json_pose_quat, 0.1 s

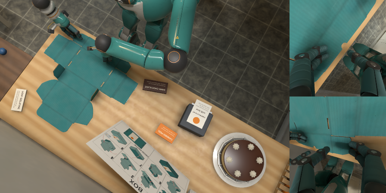R 385 -139 34, -2 49 -87, 1 -87 -49, 48, tips 0 -29 146, 12 36 148, -12 37 148. L 357 34 29, -18 -26 -95, -76 -58 30, 48, tips 0 34 146, 12 -33 147, -12 -30 146. Base. Camera 636 465 1105, -17 -13 -98, -57 82 -1
{"right": {"position": [0.385, -0.139, 0.034], "rotation": [0.253, -0.967, -0.009, 0.007], "gripper": 0.048, "thumb": [0.000, -0.029, 0.146], "index": [0.012, 0.036, 0.148], "middle": [-0.012, 0.037, 0.148]}, "left": {"position": [0.357, 0.034, 0.029], "rotation": [0.157, 0.888, -0.432, -0.025], "gripper": 0.048, "thumb": [0.000, 0.034, 0.146], "index": [0.012, -0.033, 0.147], "middle": [-0.012, -0.030, 0.146]}, "base": [0.000, 0.000, 0.000]}

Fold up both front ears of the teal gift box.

{"right": {"position": [0.384, -0.128, 0.051], "rotation": [0.250, -0.968, -0.008, 0.011], "gripper": 0.037, "thumb": [0.000, -0.029, 0.145], "index": [0.012, 0.033, 0.148], "middle": [-0.012, 0.034, 0.149]}, "left": {"position": [0.357, 0.034, 0.018], "rotation": [0.166, 0.887, -0.431, -0.027], "gripper": 0.062, "thumb": [0.000, 0.033, 0.146], "index": [0.012, -0.039, 0.148], "middle": [-0.012, -0.052, 0.149]}}
